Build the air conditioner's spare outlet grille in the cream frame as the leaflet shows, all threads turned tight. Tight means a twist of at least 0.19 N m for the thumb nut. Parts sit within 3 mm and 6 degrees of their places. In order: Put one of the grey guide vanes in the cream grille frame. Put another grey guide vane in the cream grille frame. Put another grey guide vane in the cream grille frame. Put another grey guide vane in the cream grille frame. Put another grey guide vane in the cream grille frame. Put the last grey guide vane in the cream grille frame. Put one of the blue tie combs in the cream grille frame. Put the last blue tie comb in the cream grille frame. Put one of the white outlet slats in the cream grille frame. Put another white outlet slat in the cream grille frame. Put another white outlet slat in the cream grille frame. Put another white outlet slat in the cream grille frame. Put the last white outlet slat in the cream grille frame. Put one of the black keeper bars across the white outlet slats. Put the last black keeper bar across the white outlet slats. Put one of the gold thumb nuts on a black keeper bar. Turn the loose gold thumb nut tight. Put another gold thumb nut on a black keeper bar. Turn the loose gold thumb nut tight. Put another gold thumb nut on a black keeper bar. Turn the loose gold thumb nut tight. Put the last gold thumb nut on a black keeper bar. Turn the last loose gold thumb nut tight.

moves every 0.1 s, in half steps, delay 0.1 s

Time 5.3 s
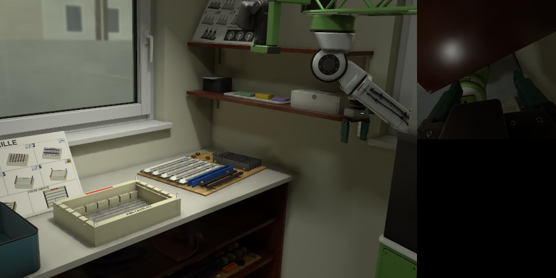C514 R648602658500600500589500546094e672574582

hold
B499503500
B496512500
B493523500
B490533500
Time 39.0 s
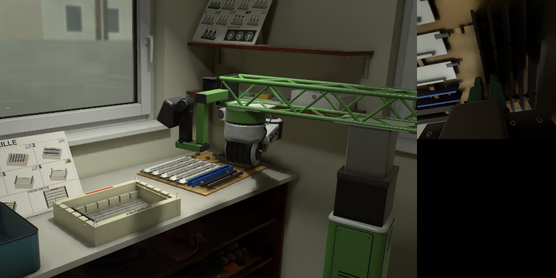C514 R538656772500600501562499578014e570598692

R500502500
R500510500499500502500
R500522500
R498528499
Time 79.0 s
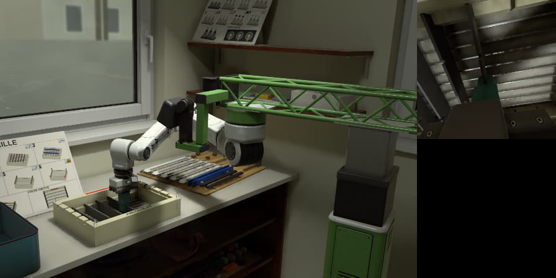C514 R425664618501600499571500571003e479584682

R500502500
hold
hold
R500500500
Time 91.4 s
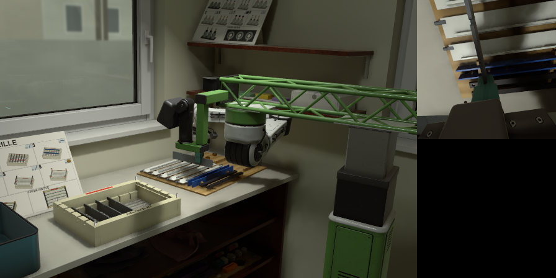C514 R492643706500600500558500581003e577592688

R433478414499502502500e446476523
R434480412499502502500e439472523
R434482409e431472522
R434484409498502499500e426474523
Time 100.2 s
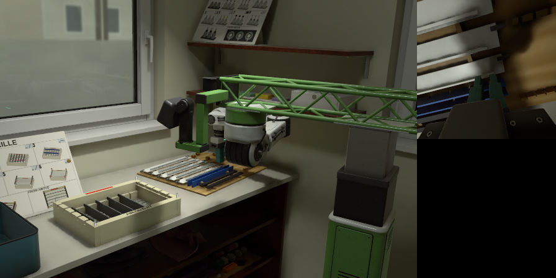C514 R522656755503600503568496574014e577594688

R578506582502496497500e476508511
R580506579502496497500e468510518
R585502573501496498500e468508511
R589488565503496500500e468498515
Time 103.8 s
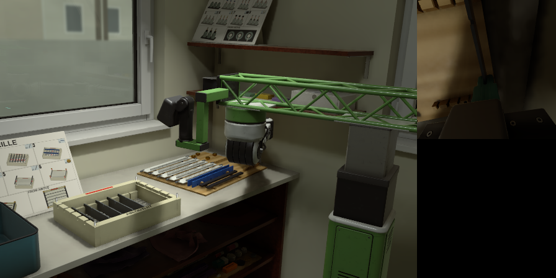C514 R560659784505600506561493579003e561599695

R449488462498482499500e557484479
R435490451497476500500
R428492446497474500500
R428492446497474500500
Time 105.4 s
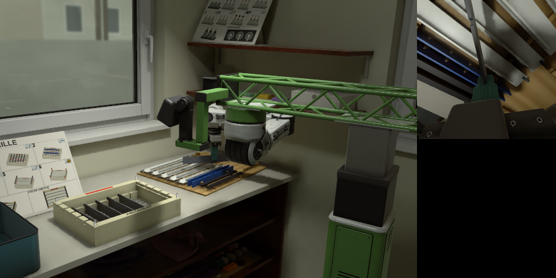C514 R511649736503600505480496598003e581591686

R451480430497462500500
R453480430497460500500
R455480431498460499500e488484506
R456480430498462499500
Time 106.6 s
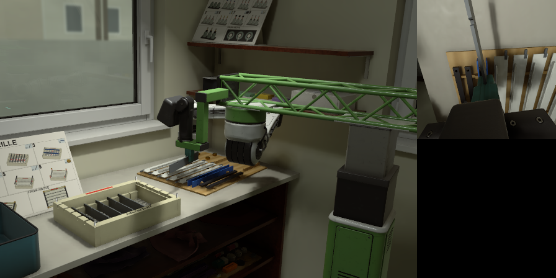C514 R483638694501600503414499551003e569584691

R454488433498462499500
R453490434498462499500e442490518
R451492436497460500500e439488516
R451494436499460502500
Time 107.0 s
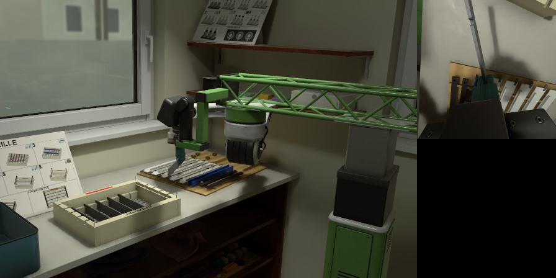C514 R473635678501600502402501521003e557582695

R450498435499462502500
R447502438499462502500
R446504439498462499500
R445510441498462499500e418504507
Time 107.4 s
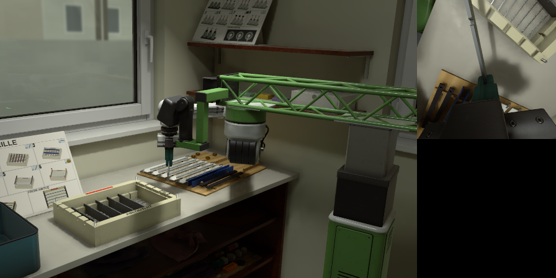C514 R462635665500600501400500492003e543582698

R442518444499460502500e419508502
R437526447499460502500
R436532449499462502500
R437534450499464502500
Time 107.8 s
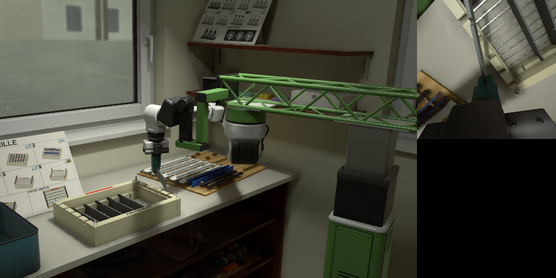C514 R449639653500600501407500464003e524584698

R444530455499466502500
R455526467500474500500
R472520478500482500500
R486510489
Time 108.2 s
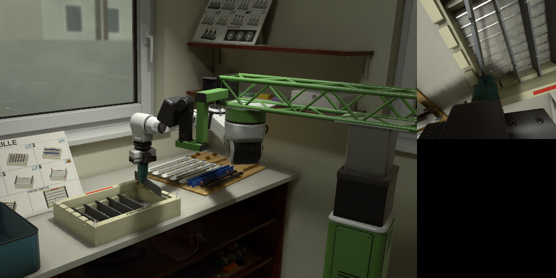C514 R438646645500600500417500445003e508590696

Re496496499
hold
hold
hold
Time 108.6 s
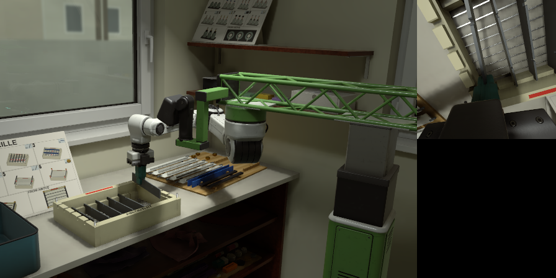C514 R437646644500600500418500443003e506590696

hold
R500506500
R500514500
R501520498500498500500
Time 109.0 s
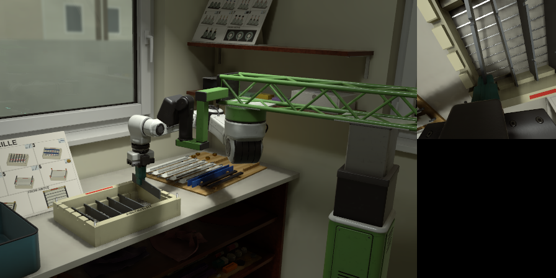C514 R437647644500600500418500443003e506590696

R500520497500496500500
R498518499500492500500
R497512498500490500500
R497510498500490500500
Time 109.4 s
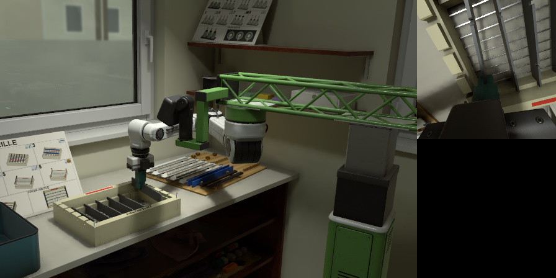C514 R437651644500600500420500440003e506593696

R497510498500490500500
R497510498500488500500
R497510498500488500500
R497510498500490500500
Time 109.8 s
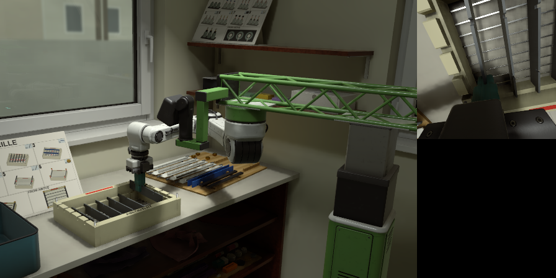C514 R436654643500600500425500433003e505595695

R498512499499490502500
R498516499
R501520498500498500500
R501522498
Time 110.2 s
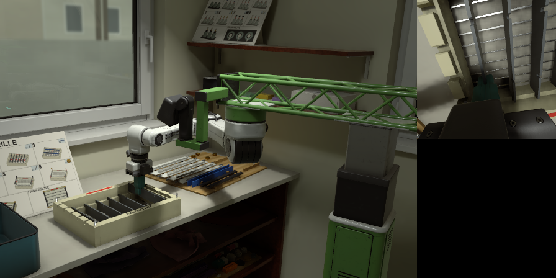C514 R436656643499600499429499429003e505597695

R500522500
R500524500
R500524500e500508500
R500520500
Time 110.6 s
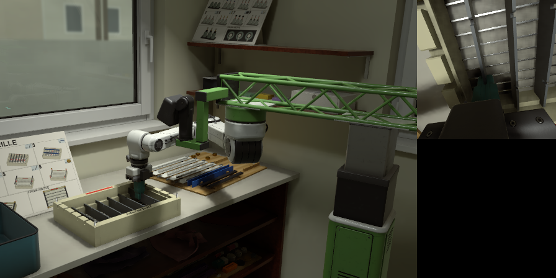C514 R436662643500600500429500429003e504600695

R500514500
R500508500
hold
hold
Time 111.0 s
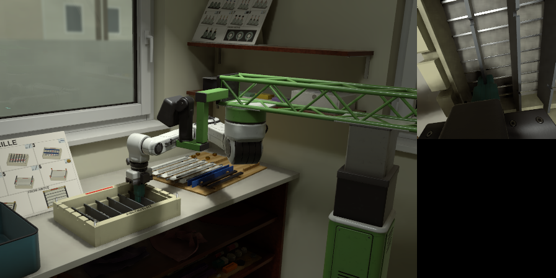C514 R436665643500600500429500429003e504601695

R500502500500500500511
hold
hold
hold
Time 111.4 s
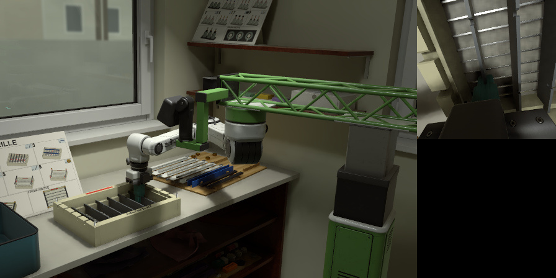C514 R436665643500600500429500429007e504601695

hold
hold
hold
hold
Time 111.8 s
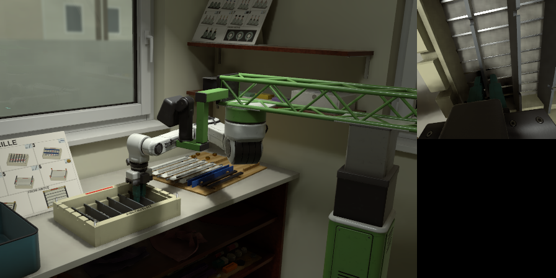C514 R436665643500600500429500429014e504602695

hold
R501478498
R502456501
R502440504500502500500
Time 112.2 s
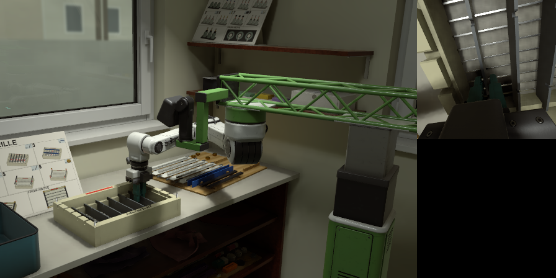C514 R436662643500600500429499429014e504601695

R508434509500506500500
R520434526500514500500
R534440547500524500500e557458512
R546458564500534500500e574468513
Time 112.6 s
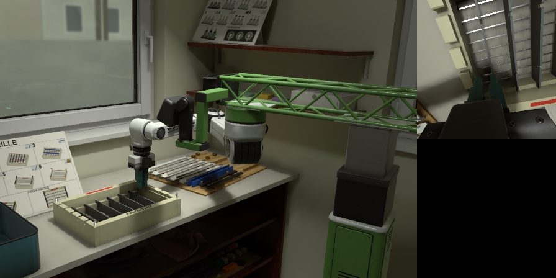C514 R439649647499600500424499435014e508593696

R552476572500538500500e587482513
R559492577500538500500e592496509
R563498578500538500500e596500505
R565502579498540499500e597502500
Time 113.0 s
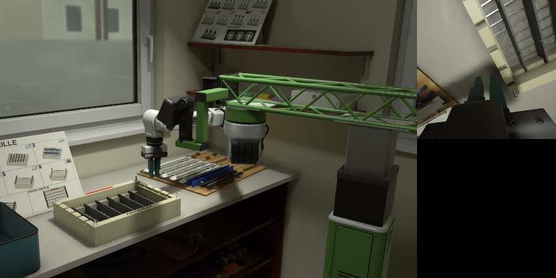C514 R450644662499600500410499457014e526589699

R565504582500540497500e595502496
R567506583501540498500e591504491
R568508585501538498500e590508487
R569508583500538500500e583508482
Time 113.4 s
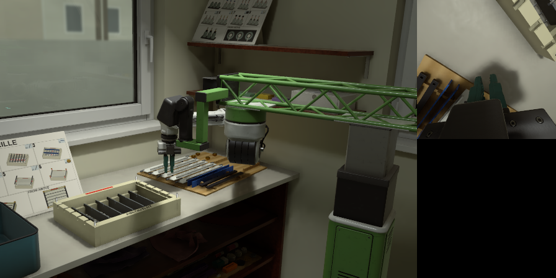C514 R464645680500600500401500485014e546590698

R569510583500538500500e580510479
R569510583500540500500e574506477
R571510582501540498500
R572512577501538498500
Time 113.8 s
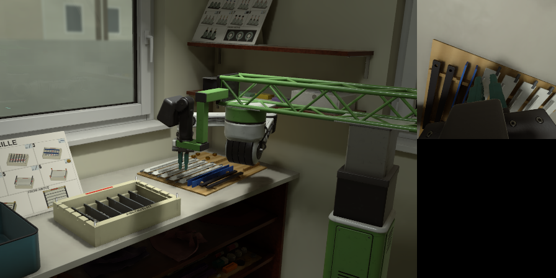C514 R479648697499600499401499514014e563592694

R571512574500538500500
R572512573502540501500e554506474
R572512567501540498500
R570514560501536498500
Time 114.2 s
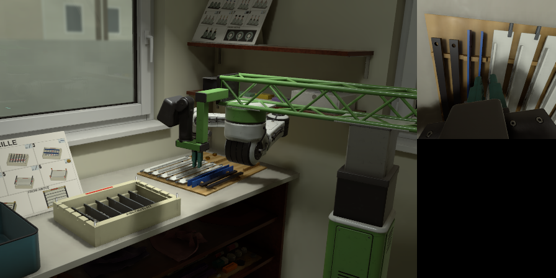C514 R494650713499600500409499542014e575594689

R562516554500532500500
R549514541500526500500
R533512526501518498500
R516506512
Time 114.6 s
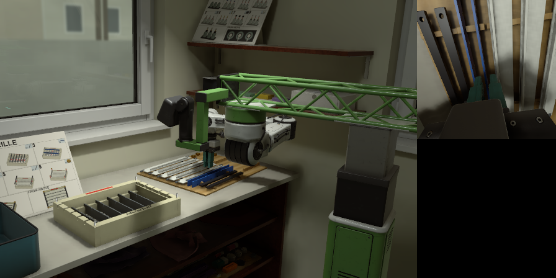C514 R506653723500600500420500560014e582596685

R505502504
R500500500500500500500
hold
R498502499
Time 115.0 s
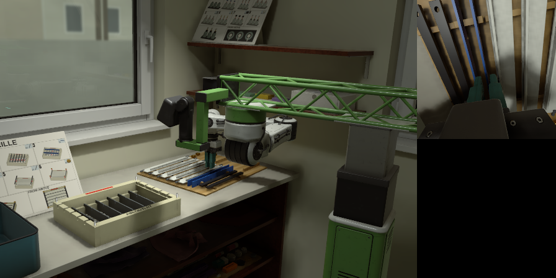C514 R507654724500600500422500562014e583597684

R498514499e503504500
R500528497e502508501
R501534498
R501534498
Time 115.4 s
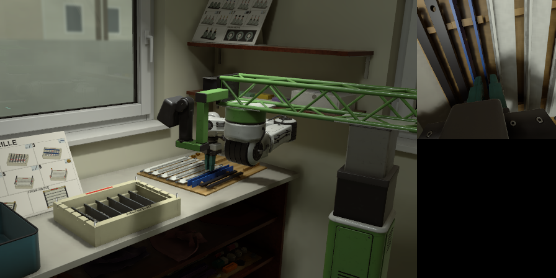C514 R507657724500600500422500562014e583598684

R500530500
R500526500
R500514500
hold
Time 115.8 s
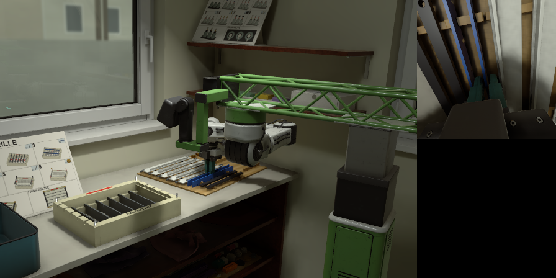C514 R507664724500600500422500562014e583602684

hold
R500500500500500500486
hold
hold
